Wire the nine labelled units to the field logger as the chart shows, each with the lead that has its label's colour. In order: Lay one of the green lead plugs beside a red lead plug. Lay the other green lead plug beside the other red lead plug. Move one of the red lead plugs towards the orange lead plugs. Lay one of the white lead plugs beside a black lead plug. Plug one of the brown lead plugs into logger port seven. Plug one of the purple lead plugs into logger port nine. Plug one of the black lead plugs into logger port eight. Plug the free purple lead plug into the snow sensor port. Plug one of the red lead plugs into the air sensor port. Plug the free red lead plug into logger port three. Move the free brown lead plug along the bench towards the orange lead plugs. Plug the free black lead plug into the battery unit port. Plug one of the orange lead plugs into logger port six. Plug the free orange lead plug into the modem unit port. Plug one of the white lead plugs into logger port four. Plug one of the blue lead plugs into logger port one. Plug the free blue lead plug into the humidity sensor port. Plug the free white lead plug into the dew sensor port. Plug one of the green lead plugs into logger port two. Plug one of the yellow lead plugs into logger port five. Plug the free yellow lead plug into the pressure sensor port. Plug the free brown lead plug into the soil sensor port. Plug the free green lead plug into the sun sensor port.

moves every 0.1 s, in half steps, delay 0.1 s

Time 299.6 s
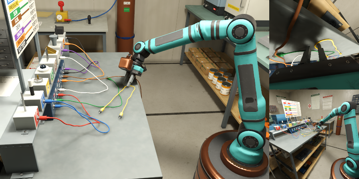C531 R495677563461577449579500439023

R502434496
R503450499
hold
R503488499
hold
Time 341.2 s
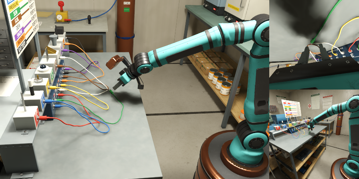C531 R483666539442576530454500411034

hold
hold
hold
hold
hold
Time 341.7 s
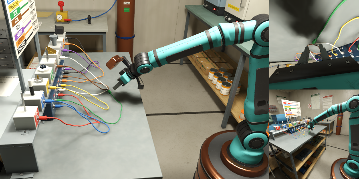C531 R483666539442576530454500411034

hold
hold
hold
hold
hold
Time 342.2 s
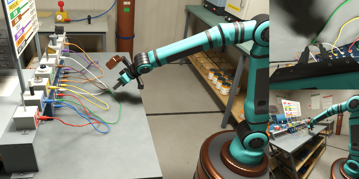C531 R483666539442576530454500411034

hold
hold
R495500504500510500500
R488504509500522500500
R475512516500542500500
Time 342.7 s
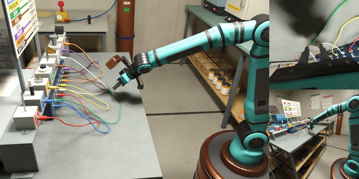C531 R483666540443576532452500412034

R467518523500558500500
R462524528500566500500
R462530528500566500500
R472536523500556500500
R479538518500542500500
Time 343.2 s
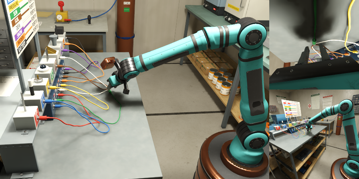C531 R475671545461576551420500440034

R488532509500526500500
R495524504
R499512502
R502504501500500500466
R501500498500500500500
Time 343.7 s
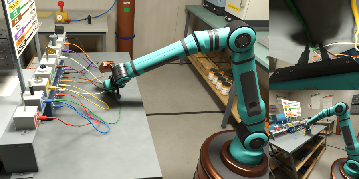C531 R473677547469576557412500453033

R501498498
R501498498
R504496497
R510484490
R517464477
R517428459500498500500
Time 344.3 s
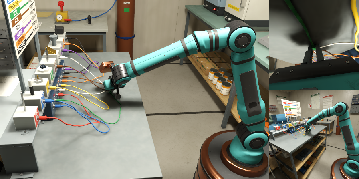C531 R473677546469577557412500453013

R511396445500494500500
R494372435500486500500
R474362434500476500500
R446364437500460500500
R421376439500444500500
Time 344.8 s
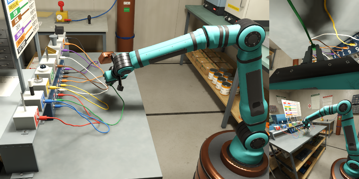C531 R474657535466576555415500447013

R400398442499428502500
R384420445499416502500
R377448450499410502500
R375470453499410502500
R373490454498414504500
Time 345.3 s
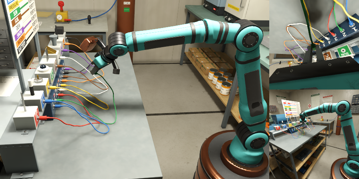C531 R456637524447577535446501416013

R369502457498418504500
R373510461498432504500
R385510470498450504500
R409506479499470502500
R437502486499484502500
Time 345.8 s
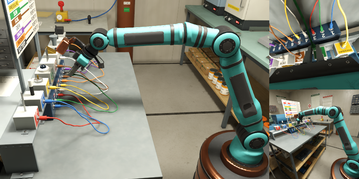C531 R427636513436577497505500400013

R464500494
hold
hold
hold
hold
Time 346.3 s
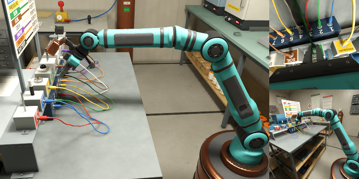C531 R418637512436576492512500401013

R496500498
R495500497501500498500
R488500496
R486498497
R486498497
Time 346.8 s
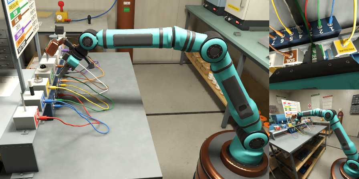C531 R417637511437577492512500401013

R483496498
R483496498
R481496497
R479496498
R474496497
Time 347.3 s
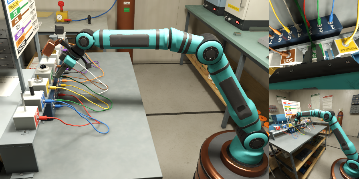C531 R414637511438578492512500401013

R477496497
hold
hold
R483498498
hold
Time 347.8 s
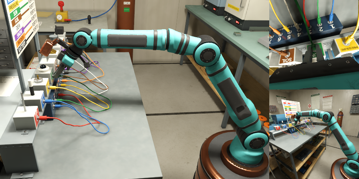C531 R413637511439579493512500401013

hold
R489498499
R496498498
R503498499
R507498499
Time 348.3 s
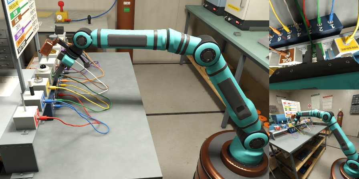C531 R413637511439579492512500401013

hold
hold
hold
hold
R503498499500500500518
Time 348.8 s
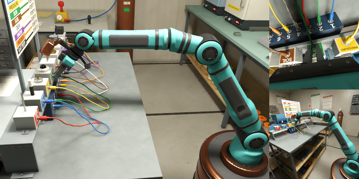C531 R413637511436577493512500401013

hold
hold
hold
R504494500500500500519
R520484501
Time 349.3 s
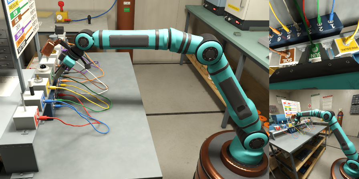C531 R413638511436577493512500401042

R541468504501500498500
R574442506501500494500
R603424510502500488500
R625410513502500479500
R636410514504500472500
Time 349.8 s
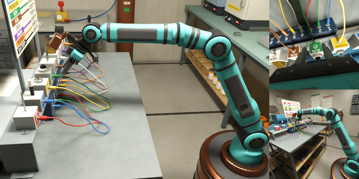C531 R425628512440579493512500401050

R627418514504500468500
R612430511504500468500
R586446510503500474500
R561462505501500480500
R535478503
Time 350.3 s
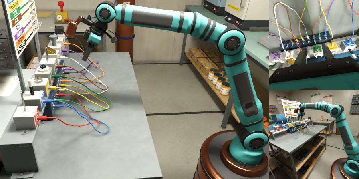C531 R449613515457590495512500401050

hold
hold
hold
hold
hold
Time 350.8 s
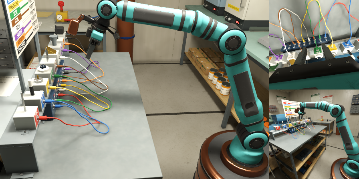C531 R452612516460591495512500401050

hold
hold
hold
hold
hold
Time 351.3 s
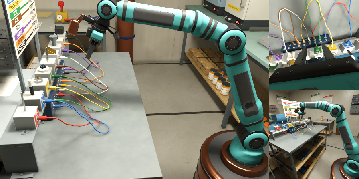C531 R452612515460591495512500401050

done
